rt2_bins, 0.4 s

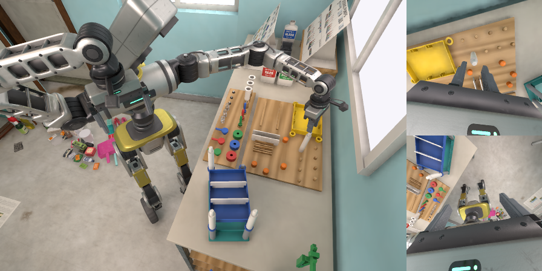R 281 -74 500, 0 0 -100, 0 -100 0, 110. L 437 590 186, 15 4 -99, 23 -97 0, 34. Base. Camera 737 -102 929, -54 30 -78, 52 85 -4

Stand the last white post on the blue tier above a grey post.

0 128 128 128 128 128 128 0 128 128 123 128 128 128 175 128 128 128
